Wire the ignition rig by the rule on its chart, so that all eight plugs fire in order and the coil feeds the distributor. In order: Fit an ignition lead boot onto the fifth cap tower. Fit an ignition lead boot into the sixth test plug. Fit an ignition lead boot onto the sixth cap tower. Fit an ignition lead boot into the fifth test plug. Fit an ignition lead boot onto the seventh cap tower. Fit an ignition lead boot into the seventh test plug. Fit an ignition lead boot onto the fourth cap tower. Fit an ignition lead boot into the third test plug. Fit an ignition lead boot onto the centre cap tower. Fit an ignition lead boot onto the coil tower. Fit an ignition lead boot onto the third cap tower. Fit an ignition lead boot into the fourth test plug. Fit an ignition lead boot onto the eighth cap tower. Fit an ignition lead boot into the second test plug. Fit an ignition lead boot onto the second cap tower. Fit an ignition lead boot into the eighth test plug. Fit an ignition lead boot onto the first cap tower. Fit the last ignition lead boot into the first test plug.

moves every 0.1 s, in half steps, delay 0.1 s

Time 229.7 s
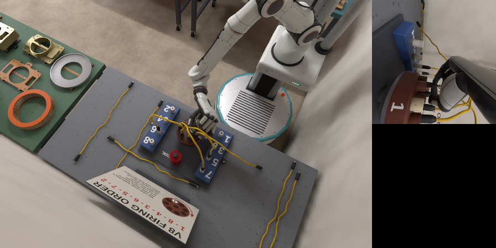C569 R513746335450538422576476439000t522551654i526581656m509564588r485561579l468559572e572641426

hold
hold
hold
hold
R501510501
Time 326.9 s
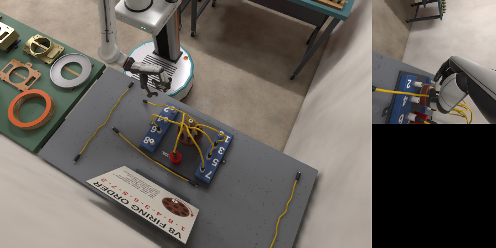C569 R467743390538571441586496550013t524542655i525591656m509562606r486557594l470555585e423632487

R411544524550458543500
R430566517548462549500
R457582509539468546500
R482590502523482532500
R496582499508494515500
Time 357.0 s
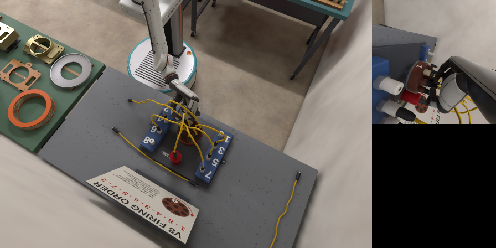C569 R499746354485541410599500484011t525543655i525589656m509562594r486559583l469558575e455646489

Rm500500509r500499506l500499503
Rt500501500m500499507r500500505l502497505
Rm500500503r500500503l501498504
R499496504m500500503r500500503
Rr500500503l500500502
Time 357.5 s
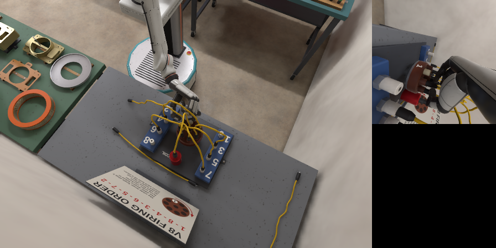C569 R499746354485541410599500484011t525544655i525589656m509562603r486558591l470555582e455646489

R501496511r500499502l500501502
R503496524r500499502
R506488546
R510478572500498500500
R501470588501490499500t499498500i499502500
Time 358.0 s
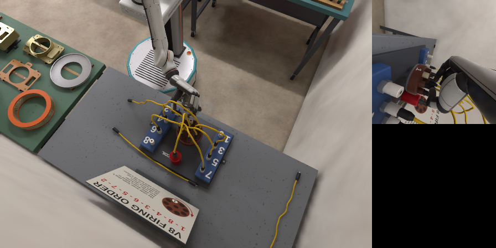C569 R499745361486541410599500484011t525544655i525589656m509562605r486557594l470555584e455642492

R477470590504480493500
R453476576507470490500t500499500
R438486557511464491500
R426492543514462491500
R413496537517460491500
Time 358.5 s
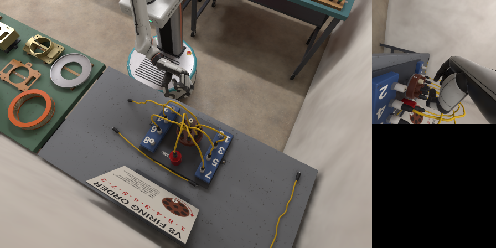C569 R489738383514546412599493512013t524542655i524591657m509562605r486557594l470555584e442630502

R401498534520458493500
R387500532524454500500
R375500530530450506500
R372506527533452514500
R374512523535456524500
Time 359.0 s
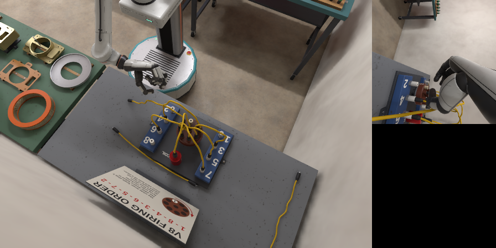C569 R461739392547563438585487551013t525542655i524591657m509562605r486557594l470555584e423639494

R382520520534460534500
R389528518533464541500
R400538515533468544500
R420554511530468547500
R438570506526468548500
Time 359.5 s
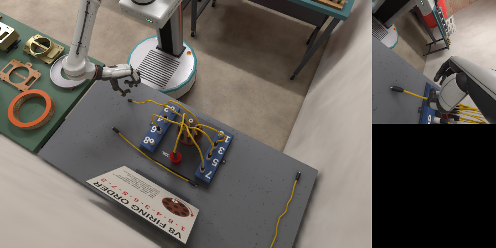C569 R432749398534591477565494575013t525542655i524591657m509562605r486557594l470555584e417662481

R463582502519476539500
R487590499508488524500
R499580499
R501552499
R501524499
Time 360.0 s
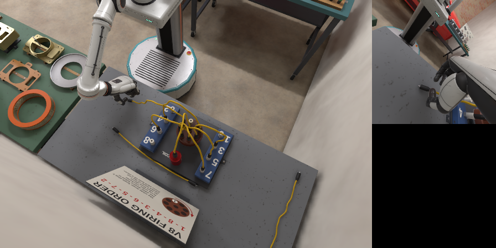C569 R427770398519598489556499583013t525542655i524591657m509562605r486557594l470555584e420680473

R500508500499500501500
hold
hold
R500500503
R500508500
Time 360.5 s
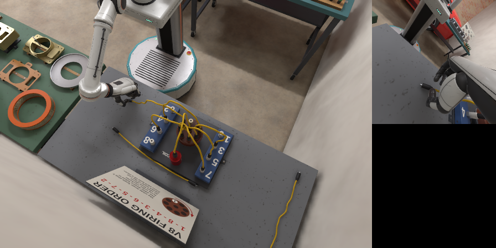C569 R427772398519598488556499583013t525542655i524591657m509562605r486557594l470555584e420681473

R500520497499502499500
R500526497499504499500
R500524500
R501518501
R501514501
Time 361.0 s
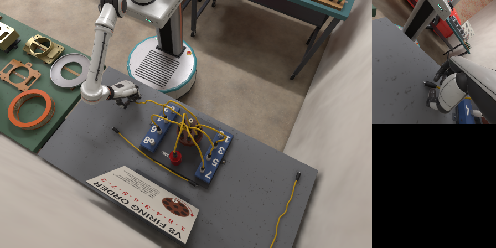C569 R428778397519597488558499582013t525542655i524591657m509562605r486557594l470555584e420686472

hold
hold
Rt500503500i501497500
Rt500506500i501495500
hold
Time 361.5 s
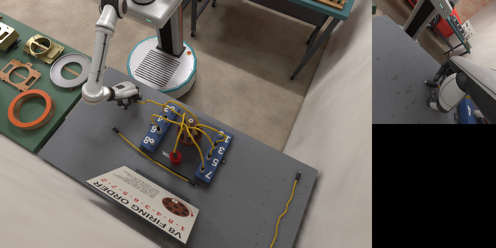C569 R428779397519597488558499582011t525544655i525590657m509562605r486557594l470555584e420687472

Ri500495500
Ri500495500
Rt500502500i501495500
Rt500503500i500498500
Rt500504497i501495497m500500499r500500498l501500499
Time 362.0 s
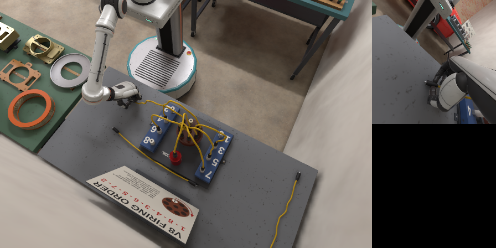C569 R428779397519597487558499582003t525549655i526583657m509562605r486557594l470555584e420687472

Rt501510494i502490494m500499495r500500496l501501496
Rt502514492i503485491r500500496
Rt502515494i503485493m500500495r500500496l501501496
Rm500500495r500500496l501501497
Rt502514494r500500496l501501497
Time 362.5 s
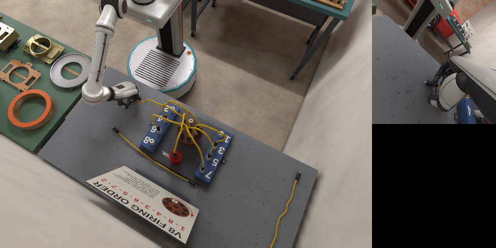C569 R428779397519597487558499582000t524550654i527581655m509562599r486557589l470557579e420687472

Ri501486493m500500496r500501496l500501497
Rm500500496r500501496l500501497
hold
Rm500501496r499501496l500501497
hold
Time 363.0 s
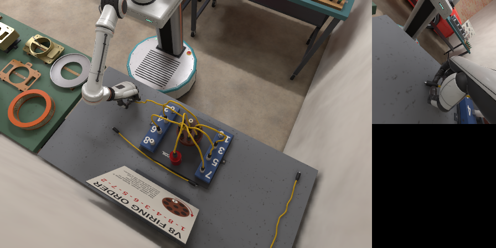C569 R428779397519597487558499582000t524550654i526581655m509562593r486558583l470558575e420687472

R501492501
R503482500m500502498r500502498l500501499
R508466497499502499500
R515450495497502497500
R529438494493506493500
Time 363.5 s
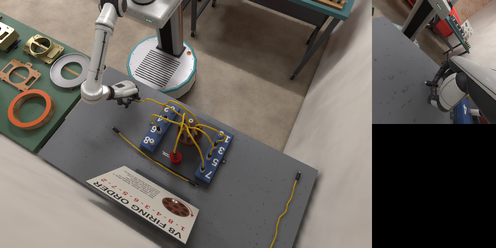C569 R430772395520597486559500581001t524550654i526581655m509564589r486560580l469560572e421683473

R542430495485514487500
R551424495479518481500
R563418493476522476500
R576422491475524474500
R589432489475522474500
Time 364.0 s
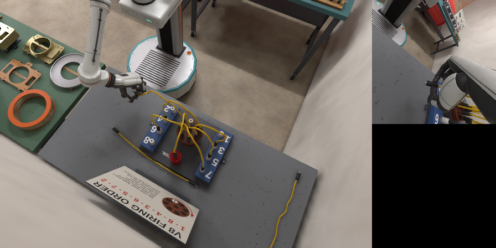C569 R447752391531588464573503569001t524550654i526581655m509564589r486560580l469560572e423654483

R598448487475520474500
R608462485475520477500
R608476482478518480500
R597492477484514482500
R577506472487510485500
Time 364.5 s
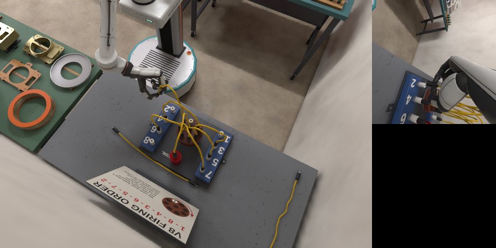C569 R473743386537573443584501555001t524550654i526581655m509564589r486560580l469560572e431642491

R551520468491506492500
R528526469
R517522475
R509514484t501515493r499501499
R504506493
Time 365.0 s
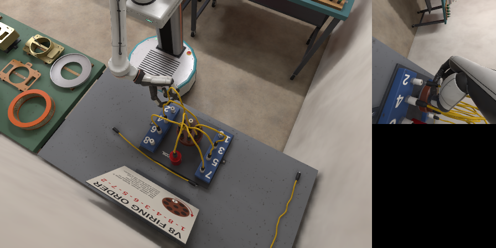C569 R484748377538569438586500552001t524550654i526581655m509564589r486560580l469560572e435647486

hold
hold
Rt503516493i503485493r500501500
hold
hold
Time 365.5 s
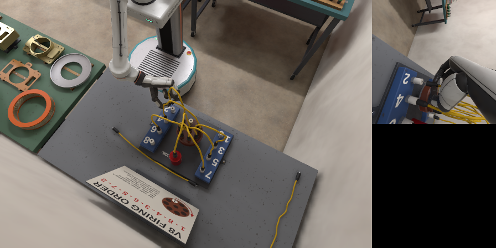C569 R484749377538569438586500552001t523550654i527581656m509564589r486561579l469560572e435649485

hold
hold
hold
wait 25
R506502503
R513506501
